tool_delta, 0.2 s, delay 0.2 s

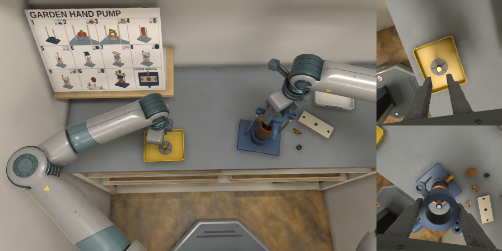R 286 861 362, 0 100 0, 85 0 53, 71. L -96 979 320, 0 100 0, 16 0 99, 32. Base. Camera 1916, 0 94 35, 100 0 0

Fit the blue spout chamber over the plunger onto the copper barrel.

R500500511500500500488 L500500500500500500500 B500500500
